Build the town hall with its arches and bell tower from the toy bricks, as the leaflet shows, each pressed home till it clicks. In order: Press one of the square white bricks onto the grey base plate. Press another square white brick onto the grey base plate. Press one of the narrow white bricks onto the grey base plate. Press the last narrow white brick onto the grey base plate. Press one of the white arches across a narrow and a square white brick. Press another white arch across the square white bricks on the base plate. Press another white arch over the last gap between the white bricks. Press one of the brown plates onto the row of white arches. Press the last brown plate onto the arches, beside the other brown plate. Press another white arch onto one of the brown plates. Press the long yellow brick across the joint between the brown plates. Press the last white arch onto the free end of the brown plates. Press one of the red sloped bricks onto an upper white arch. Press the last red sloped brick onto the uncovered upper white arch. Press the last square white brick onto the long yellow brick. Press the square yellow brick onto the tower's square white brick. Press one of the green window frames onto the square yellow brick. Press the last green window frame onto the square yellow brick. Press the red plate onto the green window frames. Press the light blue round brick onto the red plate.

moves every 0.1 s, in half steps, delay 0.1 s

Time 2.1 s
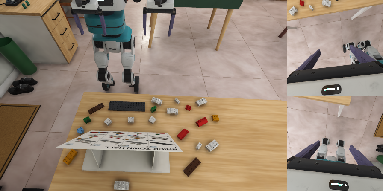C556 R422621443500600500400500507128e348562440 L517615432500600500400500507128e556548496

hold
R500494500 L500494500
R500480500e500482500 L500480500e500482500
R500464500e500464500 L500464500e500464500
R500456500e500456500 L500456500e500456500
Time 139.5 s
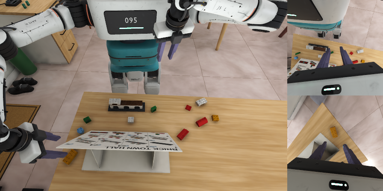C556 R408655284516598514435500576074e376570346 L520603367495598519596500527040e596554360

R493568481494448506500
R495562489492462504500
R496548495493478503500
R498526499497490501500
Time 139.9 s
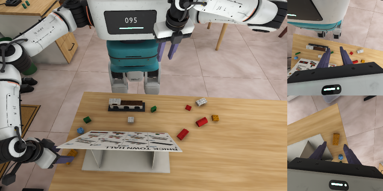C556 R407669280508599514413500550074e385578340 L520603367495598519596500527040e596554360

R498508499
hold
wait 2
R497516501501500503475
R497532501
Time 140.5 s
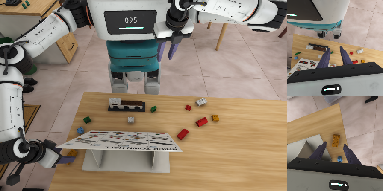C556 R406671280508599514412500548074e386580340 L520603367495598519596500527040e596554360

R499542502500502500500
R500542500
R498536499
R500524500
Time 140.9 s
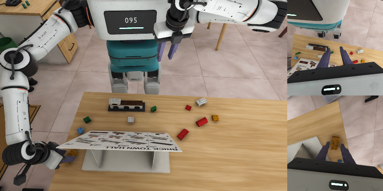C556 R406679280507599514413500548049e388585339 L520603367495598519596500527040e596554360

R500512500
R500504500
hold
hold
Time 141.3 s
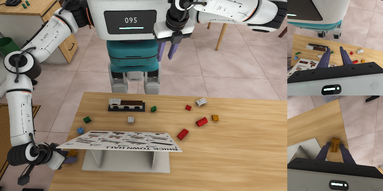C556 R406682280507599514412500548049e389587339 L520603367495598519596500527040e596554360

R500500500500500500460
R500500500500500500460
R500500500500500500460
hold
R500500500500500500460
R500500500500500500469
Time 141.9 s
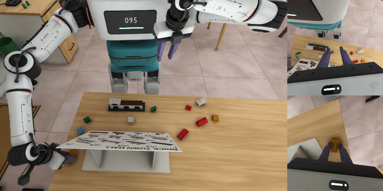C556 R406682280507599514412500548031e389587339 L520603367495598519596500527040e596554360

hold
hold
R496482507
R490462515
R480454533501508498500e447456525
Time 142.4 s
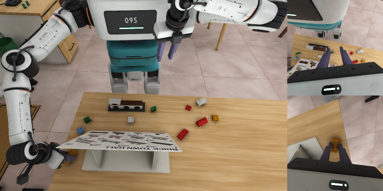C556 R405680281507599513412500548031e388586340 L520603367495598519596500527040e596554360

R475456555504518498500
R478460576504526498500
R486466589504530498500
R511468592505532496500
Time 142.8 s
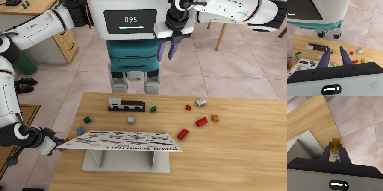C556 R401670294510599513421500561031e373576349 L520603367495598519596500527040e596554360

R536470589505532496500
R557472580504534498500
R570476571503534499500e481482528
R577478564503534499500
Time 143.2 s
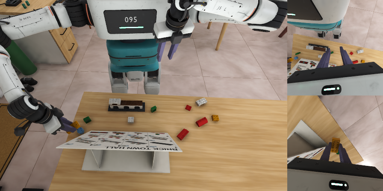C556 R410664313515598511439500579031e360571362 L520603367495598519596500527040e596554360

R582478560502534501500
R586480555499532502500
R585486552499532502500
R586488551500532500500
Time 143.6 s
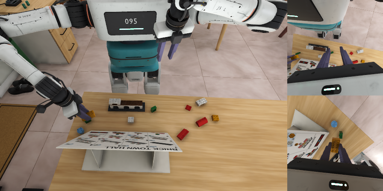C556 R428660326516599507460500592031e359568364 L520602367495598519596500527040e596554361

R586488551500530500500
R588492552501528503500e545484448
R589494550502526501500e556484441
R589496550500526500500
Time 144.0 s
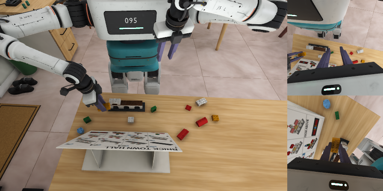C556 R447657337515599503481500598031e367566355 L520602367495598519596500527040e596554360

R587500549500524500500
R581504545500520500500
R571510538501518498500
R550520529501512498500
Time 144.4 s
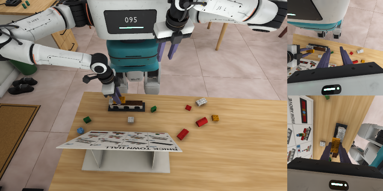C556 R466658347515599500498500600031e384565342 L520603367495598519596500527040e596554360

R534524518501506498500
R516516508
hold
hold
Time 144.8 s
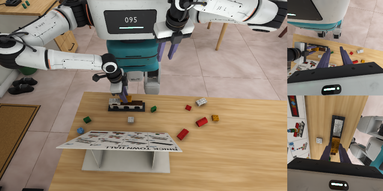C556 R472662351515599500502500600031e393569337 L520603367495598519596500527040e596554360

hold
R500500500
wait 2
R498512499e506502499
R498524499e507506497
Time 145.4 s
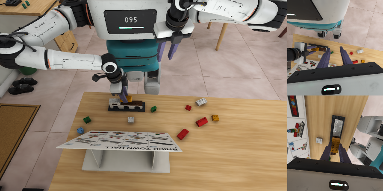C556 R472662351515599500502500600031e393569337 L520603367495598519596500527040e596554360

R500524500500502500500e507512497
R499518502
R497514501
R496512499
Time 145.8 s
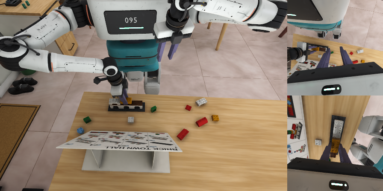C556 R472667351515599500503500600031e394571336 L520603367495598519596500527040e596554360

hold
R500502500
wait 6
R499502502
R499504502
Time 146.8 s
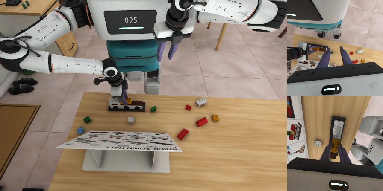C556 R472668351515599500503500600031e393572336 L520603367495598519596500527040e596554360

R500506500
R500508500
R500510500
R502520501500500500500
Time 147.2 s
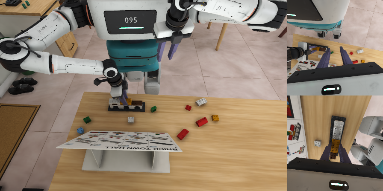C556 R472669351515599500503500600031e393573336 L520602367495598519596500527040e596554360

R502528501
R502526501500500500500
hold
R500514500
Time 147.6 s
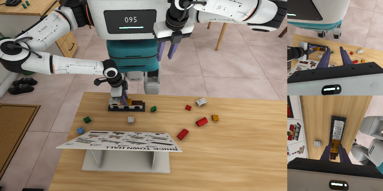C556 R472670351515599499503501600031e394574336 L519602367495598519596500527040e596554360

R500504500
R500502500
hold
hold
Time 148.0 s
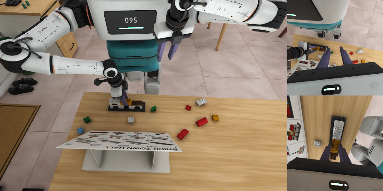C556 R472670351515599499503500600031e393574336 L520603367495598519596500527040e596554360

hold
R500500500502500501511
hold
R500502500500500500500
hold
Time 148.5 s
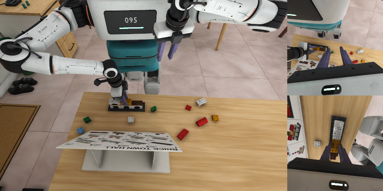C556 R472670351515599500503500600031e394574336 L520602367495598519596500527040e596554360

hold
hold
R495480497 L516512498500500500507
R487462494 L534526496500498500500
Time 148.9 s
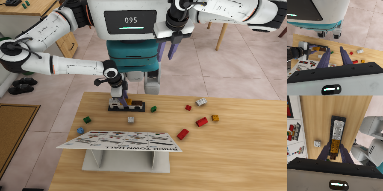C556 R471669351515599500503500600042e394574336 L520603367495598519596500527040e596554360

R470456484 L551538493498484499500
R449458473 L563546489496470499500
R431464463501500498500e419470552 L571554488494458498500
R421474456e413478562 L577560486495450497500
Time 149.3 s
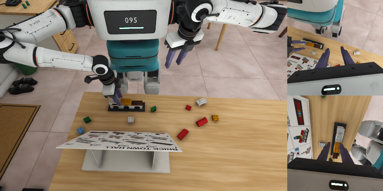C556 R463660346516599499503500600042e384568341 L532612365492598516591501543047e606561370

R416482453499500497500e417488570 L579562486496444495500
R411490453e426496571 L579564486494442494500
R411494453e439504565 L581566487493440493500
R411498453500500500500e453508560 L581566487496438492500
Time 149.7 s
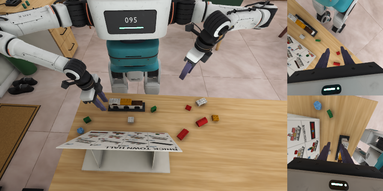C556 R444656336518598499503500600042e365565356 L550626362489599509564500577047e618570394

R413500451e457508558 L579568486497438491500
R414502452498498499500e465510551 L577568486497438491500
R421508456 L575570488498438492500
R431512463500500500500 L575572488498440492500
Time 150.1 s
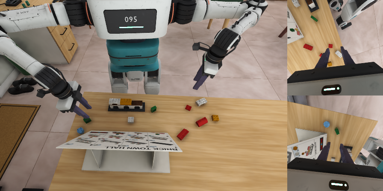C556 R424656326520598499502500600042e356567370 L567641359492600502521500598047e621573413

R447516472 L571576488498444492500
R463520480 L564578490498446492500
R482514491 L555576494500452493500
R495504497 L542572495502460494500
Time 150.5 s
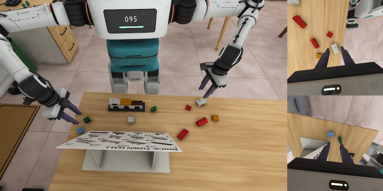C556 R414660320520598499502500600042e353569374 L582659357497600500478500597047e621573420

L527560496501474496500
L513546499499486497500
L504524498
L500508500
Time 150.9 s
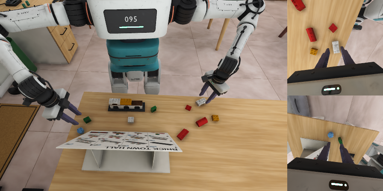C556 R414660320520598499502500600042e353569374 L587671356500600501461499592047e621574417

hold
hold
hold
L502514504
L503530507
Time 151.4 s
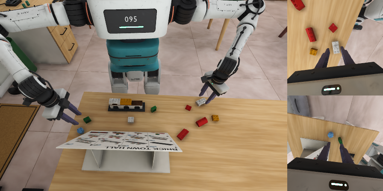C556 R414660320519598499502500600042e353569374 L587671356500600500461500592047e621574417

L501540506
L501542503
L501536503
L500524500
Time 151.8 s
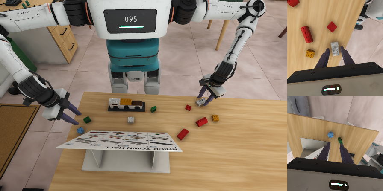C556 R414660320519598499502500600042e353569374 L588679357500600500461500592047e621576414

L500512500
hold
hold
hold
L500498500500500500460
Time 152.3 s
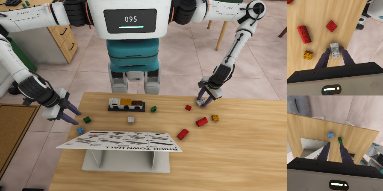C556 R414660320519598499502500600042e353569374 L588683357500600500461500592047e621576412

L500500500500500500460
L500500500500500500460
hold
L500500500500500500467
hold
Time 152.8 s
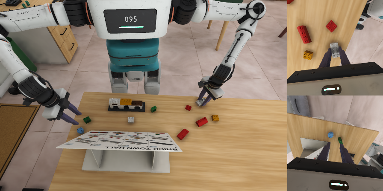C556 R414660320519598499502500600042e353569374 L588683357500600500461500592031e621576413

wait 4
L488486499
L473470497
L455466496500502500500
L435468497500506500500
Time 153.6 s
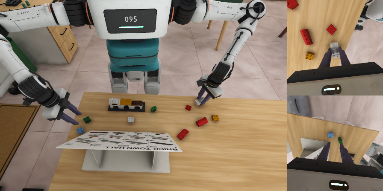C556 R414660320519598499502500600042e353569374 L584678357500600500461500592031e621576413

L420470494500510500500
L408472494500512500500
L404474493500512500500e489512420
L404476493502512501500
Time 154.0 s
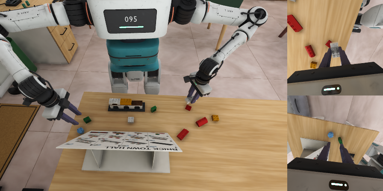C556 R414660320519598499502500600042e353569374 L565672356500600500468501595031e620579403

R500500500 L404478493502514501500
L402480495501514503500
L402482495499514502500
L402482495500514500500
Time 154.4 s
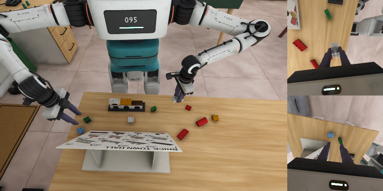C556 R414660320519598499502500600042e353570374 L544667354500600500478500598031e614582382

L402482492500514500500
L402484492499514502500e424504408
L404484493501512503500
L404484493502512501500
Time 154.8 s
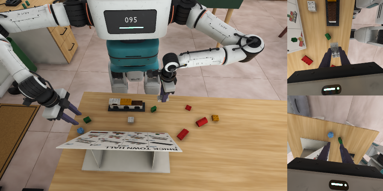C556 R414660320519598499502500600042e353570374 L522663353500600500489501599031e598584360

L401486494500514500500
L401488494499512502500
L410492495499510502500
L421498495499508502500
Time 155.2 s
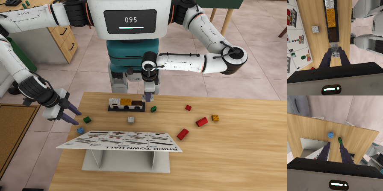C556 R414660320519598499502500600042e353570374 L500660351501600500498500600031e577586345

L438506495499506502500
L457510495
L478508497
hold
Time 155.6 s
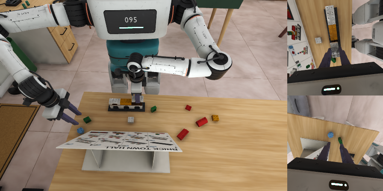C556 R414660320519598499502500600042e353570374 L488661351500600500502500600031e563588340

L500502500502502501500
L502500501
L502500501500500500500
L500500500
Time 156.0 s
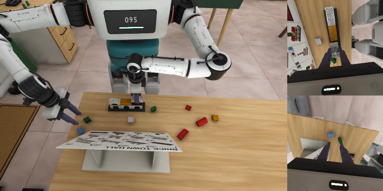C556 R414660320519598499502500600042e353570374 L488662351500600500503500600031e562588340

hold
hold
L502512501
L501524503
L499524502
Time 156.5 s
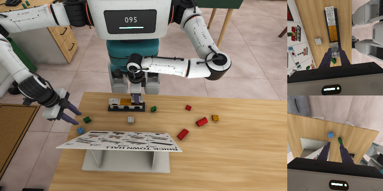C556 R414660320519598499502500600042e353570374 L488663351500600500502500600031e562589340

L498518499
L497514501
L497512501
hold
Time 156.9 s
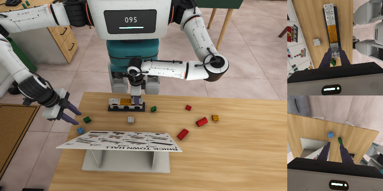C556 R414660320519598499502500600042e353570374 L488667351500600500502500600031e562591340

L500502500
hold
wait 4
L497502501
hold
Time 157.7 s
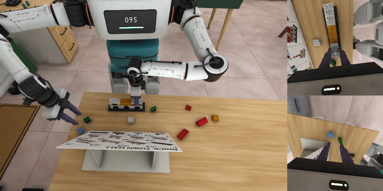C556 R414660320519598499502500600042e353570374 L488668351500600500502500600031e562592340

L499504502
L500506500
L500508500
L500510500
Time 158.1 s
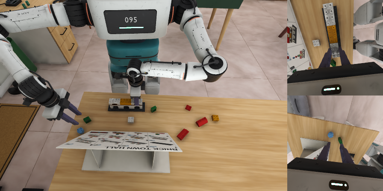C556 R414660320519598499502500600042e353570374 L487669351500600500502500600031e561592340

L500516500
L500520500
L500516500
L500514500e498500499
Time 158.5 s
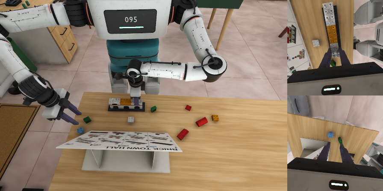C556 R414660320519598499502500600042e353570374 L487670351500600500502500600031e561593341

Re500494500 L500508500
L500504500
L500502500
hold
